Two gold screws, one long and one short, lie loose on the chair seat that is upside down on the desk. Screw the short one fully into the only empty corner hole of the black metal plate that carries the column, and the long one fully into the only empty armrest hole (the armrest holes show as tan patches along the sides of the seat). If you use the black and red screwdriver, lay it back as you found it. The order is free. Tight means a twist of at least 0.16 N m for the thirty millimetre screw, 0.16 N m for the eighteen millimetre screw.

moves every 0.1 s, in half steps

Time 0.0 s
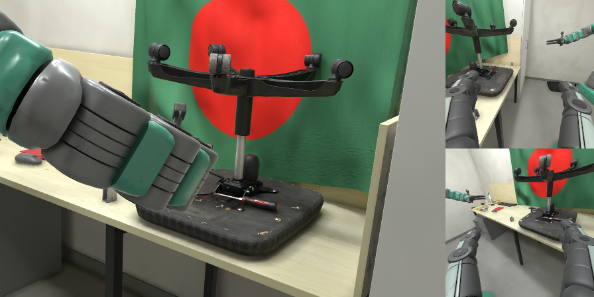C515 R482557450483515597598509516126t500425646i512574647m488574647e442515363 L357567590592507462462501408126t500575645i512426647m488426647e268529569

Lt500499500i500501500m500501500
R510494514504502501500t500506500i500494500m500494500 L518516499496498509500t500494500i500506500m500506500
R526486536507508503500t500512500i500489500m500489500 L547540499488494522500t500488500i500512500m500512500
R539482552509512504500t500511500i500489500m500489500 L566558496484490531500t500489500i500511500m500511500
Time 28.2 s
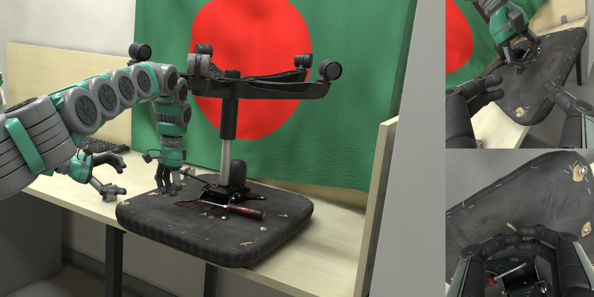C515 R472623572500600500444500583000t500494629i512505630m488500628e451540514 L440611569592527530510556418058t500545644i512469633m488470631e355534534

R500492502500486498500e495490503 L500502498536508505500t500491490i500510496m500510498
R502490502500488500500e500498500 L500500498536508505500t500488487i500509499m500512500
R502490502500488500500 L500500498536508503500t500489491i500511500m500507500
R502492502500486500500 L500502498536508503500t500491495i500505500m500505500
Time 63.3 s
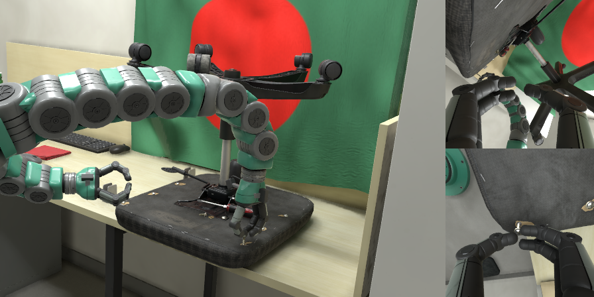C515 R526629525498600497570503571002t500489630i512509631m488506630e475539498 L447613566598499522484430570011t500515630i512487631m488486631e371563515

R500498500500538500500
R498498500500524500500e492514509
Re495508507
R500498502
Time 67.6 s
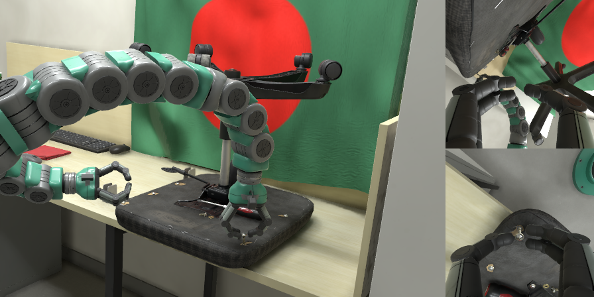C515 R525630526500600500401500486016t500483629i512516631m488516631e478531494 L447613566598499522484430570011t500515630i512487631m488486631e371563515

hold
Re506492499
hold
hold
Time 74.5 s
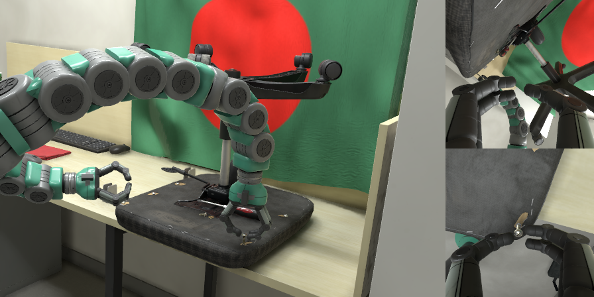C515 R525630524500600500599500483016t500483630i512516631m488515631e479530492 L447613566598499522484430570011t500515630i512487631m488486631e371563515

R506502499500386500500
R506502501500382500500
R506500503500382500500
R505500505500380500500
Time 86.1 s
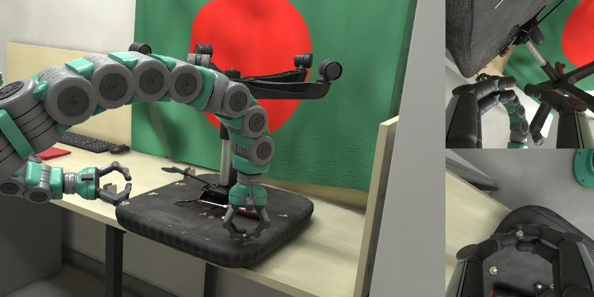C515 R525632527500600500400500504000t500490628i512510631m488501626e480532495 L447613566598499522484430570011t500515630i512487631m488486631e371563515

R504496499500622500500t500511494i500487493m500496499
R505494497500624500500t500511493
R503494496500624500500t500511493
R501494496500624500500i500487492
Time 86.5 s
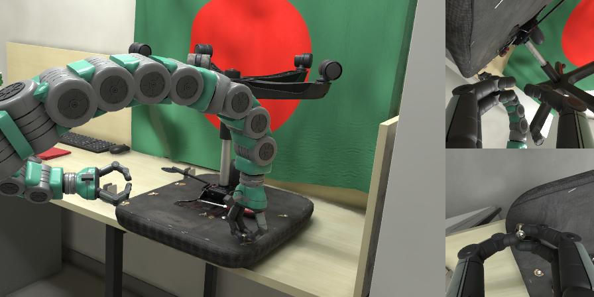C515 R526632527500600500438500578000t500492628i512509632m488500627e481533494 L447613566598499522484430570011t500515630i512487631m488486631e371563515

R501494496500622500500
R501494496500622500500
R499494496500624500500
R497494495500624500500
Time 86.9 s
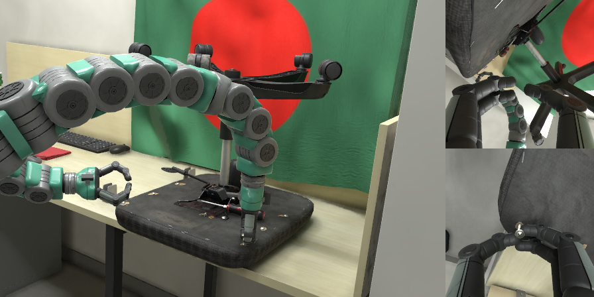C515 R527632526500600501508499600000t500492628i512508632m488500627e481533493 L447613566598499522484430570011t500515630i512487631m488486631e371563515

R494494497500622500500
R494494497500624500500
R494494499500624500500t500511493i500487492m500495497
R494494501500624500500
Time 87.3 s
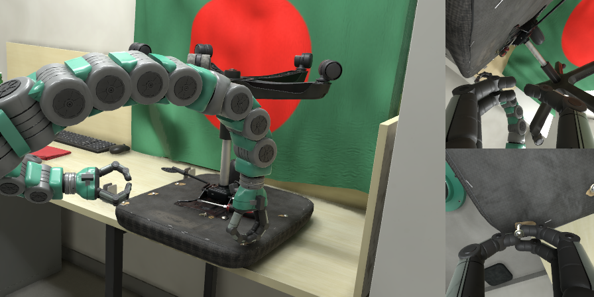C515 R526632524500600501587500550000t500492628i512508632m488500628e480532492 L447613566598499522484430570011t500515630i512487631m488486631e371563515

R493494503500622500500
R493492505500622500500
R491492506500622500500t500511492i500488493m500493497
R492492509500624502500
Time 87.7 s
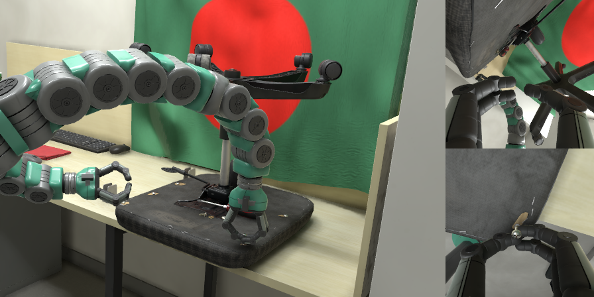C515 R525633523501600501594500467000t500494629i512505631m488500628e479532491 L447613566598499522484430570011t500515630i512487631m488486631e371563515

R492492509500624502500t500511491 L500500500
R496492511500622500500t500512491i500488493m500493496
R497492514500622500500
R499492514500624500500
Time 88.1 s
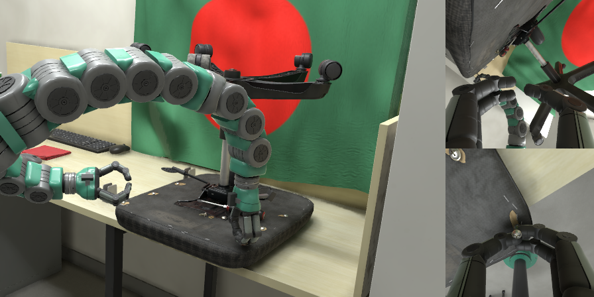C515 R523633524500600500547500412000t500495630i512505631m488500629e478531492 L447613566598499522484430570011t500515630i512487631m488486631e371563515

R504492513500624502500e502498511
R506492511500624500500
R508494510502616500500m500492495
R509492508502576500500t500506493i500492494m500497497
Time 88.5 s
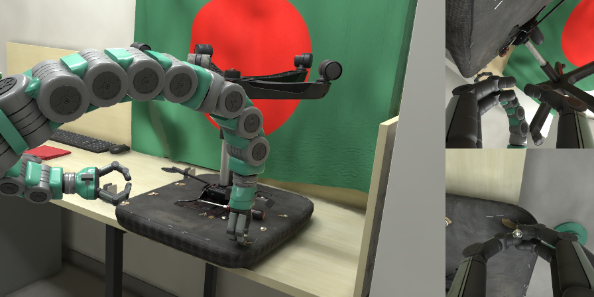C515 R523633526501600500455500411000t500495630i512506632m488500629e478531494 L447613566598499522484430570011t500515630i512487631m488486631e371563515

Rt500496498i500502497m500508500 L500500500
Rt500489501i500509499m500513501
Rt500488501i500510499m500514502
Rt500491499i500508499
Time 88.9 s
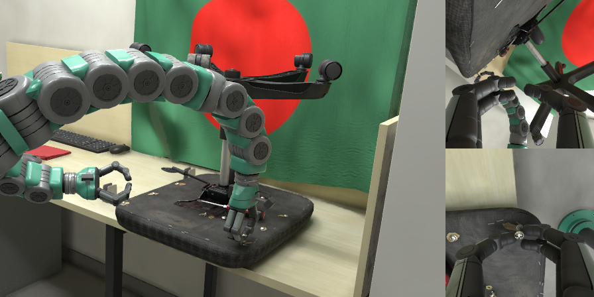C515 R524632526501600500444500417010t500485631i512513631m488511630e478531494 L447613566598499522484430570011t500515630i512487631m488486631e371563515

R500500500t500495498i500504500
Rt500500498i500501500m500502500 L500500500
R498502500500494500500t500502499i500499500 L500500500
R498500498500454500500t500502500
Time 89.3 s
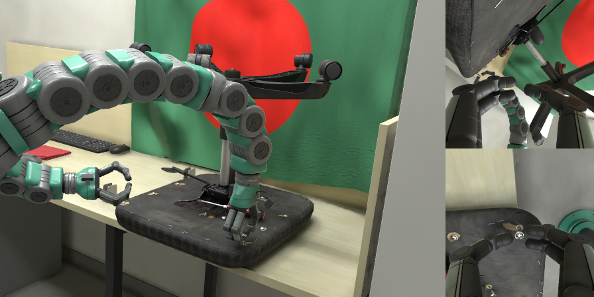C515 R524632526500600500444500417017t500482629i512517631m488515631e478531494 L447613566598499522484430570011t500515630i512487631m488486631e371563515

R499500496500410500500
R499500494500384500500
R501502494500378500500
R501502494500378500500
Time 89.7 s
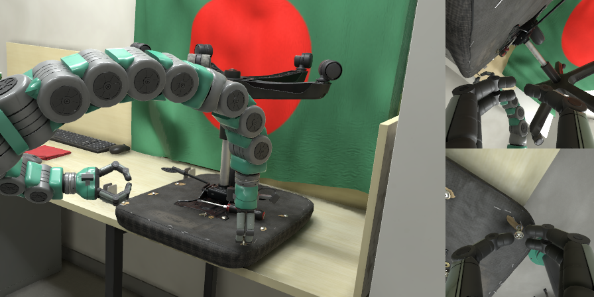C515 R524632525500600501514501401016t500483629i512516630m488516631e479531493 L447613566598499522484430570011t500515630i512487631m488486631e371563515

R503502494498378500500
R503500494498378500500
R505500497500378500500
R507500497500378500500
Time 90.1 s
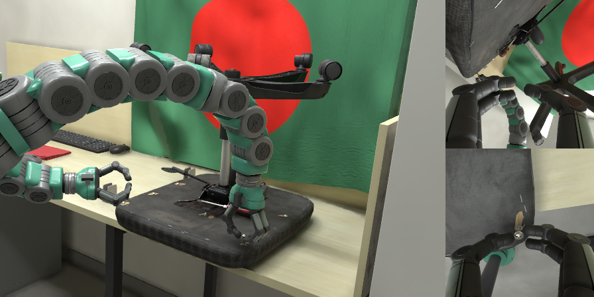C515 R524632524500600500584500446016t500483629i512516630m488516631e479531492 L447613566598499522484430570011t500515630i512487631m488486631e371563515

R506500499500378500500
R506500501500378500500
R506500501500380500500
R506500503500380500500
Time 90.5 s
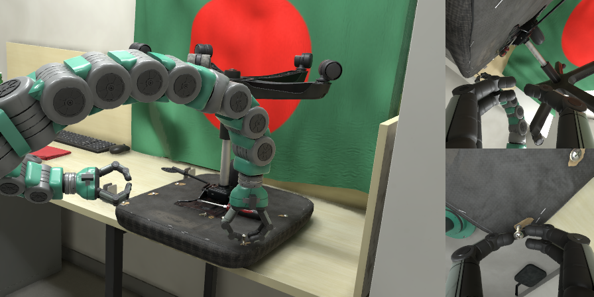C515 R526632524500600500596500528016t500483629i512516630m488516631e480532493 L447613566598499522484430570011t500515630i512487631m488486631e371563515

R505498505500378500500
R505498505500378500500
R503498505500378500500
R501500506500378500500
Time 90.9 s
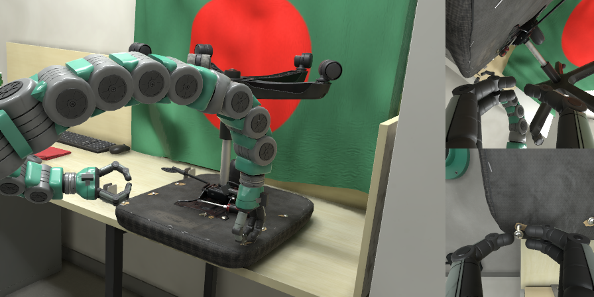C515 R526632525500600500551500586016t500483629i512516630m488516631e481532493 L447613566598499522484430570011t500515630i512487631m488486631e371563515

R501500506500378500500
R499500506500378500500
R497498506500380500500
R495498505500378500500
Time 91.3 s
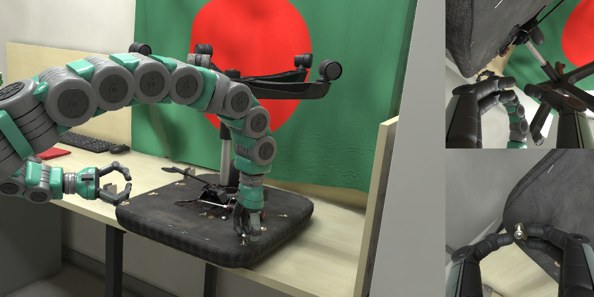C515 R526632527500600500458500591016t500483629i512516630m488516631e480532494 L447613566598499522484430570011t500515630i512487631m488486631e371563515

R495500503500378500500
R495500503500378500500
R495500503500380500500
R496500501500378500500
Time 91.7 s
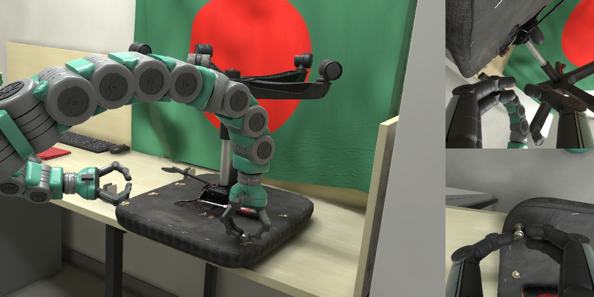C515 R525632527500600500404500527016t500483629i512516630m488516631e480532495 L447613566598499522484430570011t500515630i512487631m488486631e371563515

R494500499500386500500
R496500497500426500500
R498500500500470500500
hold
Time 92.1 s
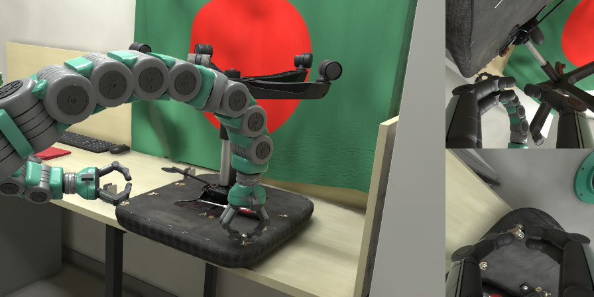C515 R524632527500600500404500473016t500483629i512516630m488516631e479531494 L447613566598499522484430570011t500515630i512487631m488486631e371563515

hold
Rt500502500i500497500m500497500
Rt500505500i500495500m500495500
Rm500495500
Rt500504500i500495500m500495500
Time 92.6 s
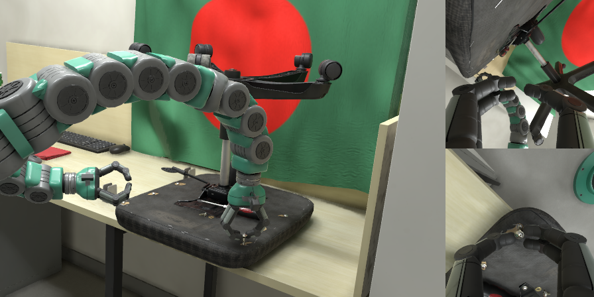C515 R524632527500600500404500473009t500487630i512512631m488512631e479531495 L447613566598499522484430570011t500515630i512487631m488486631e371563515

Rt500498500i500499500m500495500
Ri500501500m500495500
Rt500500499i500499499m500498499
Rt500506497i500495498m500498498
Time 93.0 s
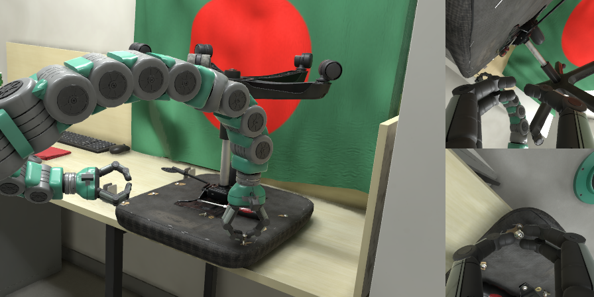C515 R524632527500600500404500474007t500486629i512512631m488507630e479531495 L447613566598499522484430570011t500515630i512487631m488486631e371563515

Rt500511495i500491496m500495496
Rt500513493i500489494m500492495
Rt500511493
Rt500511493i500488493m500495498
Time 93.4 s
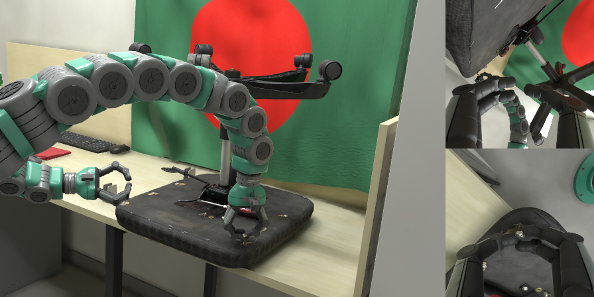C515 R524632527500600500404500474000t500490628i512510631m488500626e480532495 L447613566598499522484430570011t500515630i512487631m488486631e371563515

R500496498500508500500i500487493
R502496498500548500500t500511494
R504494499500592500500m500497499
R504494499500616498500i500488493
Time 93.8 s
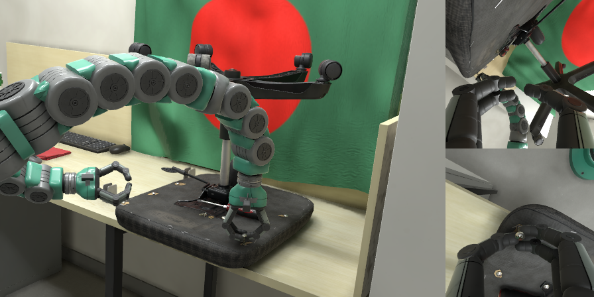C515 R525633527499600500401500515000t500491629i512508631m488500627e480532495 L447613566598499522484430570011t500515630i512487631m488486631e371563515

R506494499500622498500t500511493i500488493m500496498
R507492497500622498500t500512492
R505492497500622500500i500488493m500495497
R505494497500622500500
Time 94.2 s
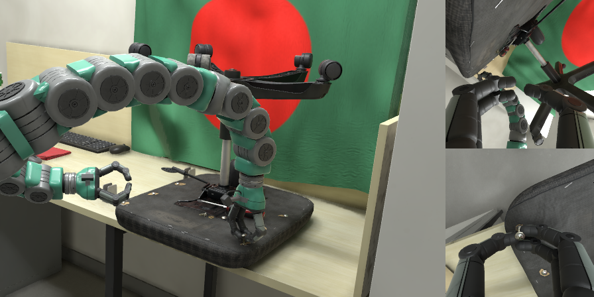C515 R526633526499600500447500585000t500491630i512508631m488500628e481533494 L447613566598499522484430570011t500515630i512487631m488486631e371563515

R505494497500622498500
R503494494500622498500
R501494494500622500500
R501494494500622500500
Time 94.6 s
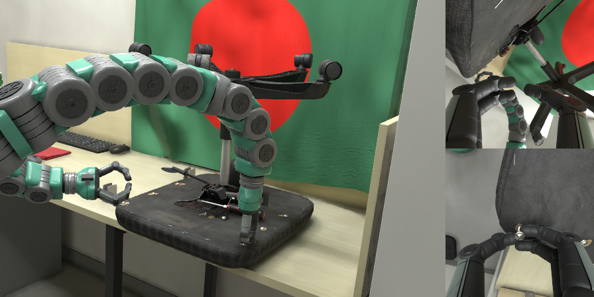C515 R526633525500600501529500596000t500491630i512508631m488500628e481533493 L447613566598499522484430570011t500515630i512487631m488486631e371563515

R499494496500622500500
R499494496500622500500
R499494496500622500500
R496494497498622500500
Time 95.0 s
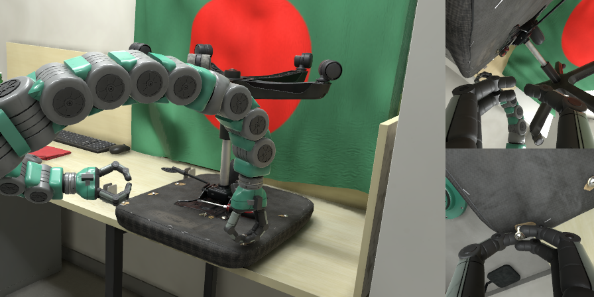C515 R526633524500600501587499550000t500491630i512508631m488500628e480532492 L447613566598499522484430570011t500515630i512487631m488486631e371563515

R496494499498624502500
R496494499500622502500
R496494501500622500500
R496494501500622500500t500513491i500487493m500494497
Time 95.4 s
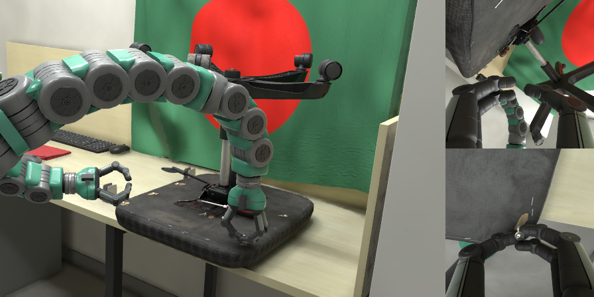C515 R524633524501600500590499457000t500491630i512508631m488500628e479531492 L447613566598499522484430570011t500515630i512487631m488486631e371563515

R495494503500622500500
R497496504500622502500
R497496504500622502500t500514490i500486492m500494496
R499496504502622500500
